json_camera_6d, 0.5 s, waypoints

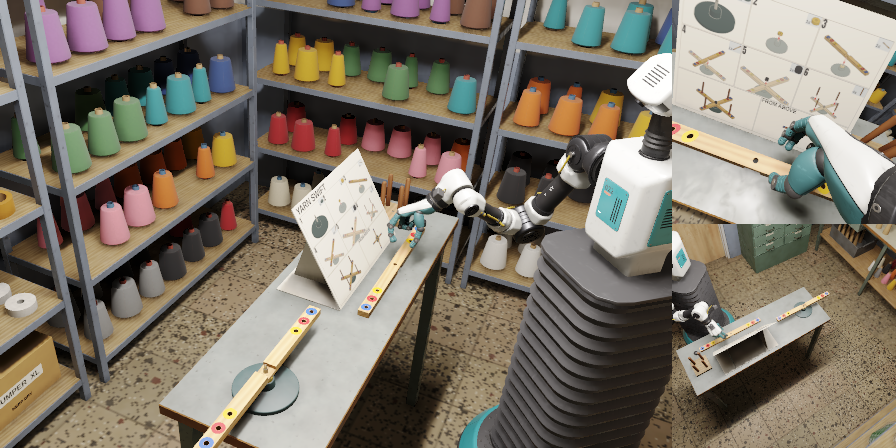R 194 49 1791, -22 95 20, -89 -28 36, 43, tips 15 18 124, 24 76 125, 6 76 125, -10 41 66, -21 39 60. Base. Camera 1044, 6 -85 -52
{"arm": {"position": [0.194, 0.049, 1.791], "rotation": [-0.403, 0.096, -0.910, -0.888, -0.283, 0.363], "gripper": 0.043, "thumb": [0.015, 0.018, 0.124], "index": [0.024, 0.076, 0.125], "middle": [0.006, 0.076, 0.125], "ring": [-0.010, 0.041, 0.066], "little": [-0.021, 0.039, 0.060]}, "base": [0.000, 0.000, 0.000]}

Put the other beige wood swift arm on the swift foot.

{"arm": {"position": [0.197, 0.057, 1.811], "rotation": [-0.367, 0.106, -0.924, -0.907, -0.262, 0.330], "gripper": 0.043, "thumb": [0.015, 0.018, 0.124], "index": [0.024, 0.076, 0.125], "middle": [0.007, 0.075, 0.125], "ring": [-0.010, 0.041, 0.066], "little": [-0.021, 0.039, 0.059]}, "base": [0.000, 0.000, -0.001]}
